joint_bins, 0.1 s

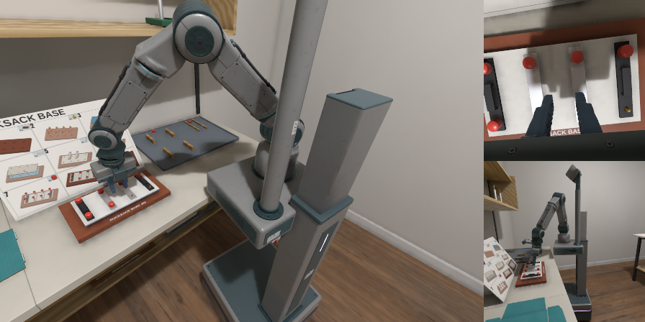R joints -84 41 -21 105 7 30 53, 292 478 77, 20 3 -98, 17 -99 0, 28. Torso joints 552. Base. Camera -375 513 593, 64 -53 -56, -59 -80 8

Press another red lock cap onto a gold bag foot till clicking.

141 126 131 132 127 124 117 64 128 128 128 128
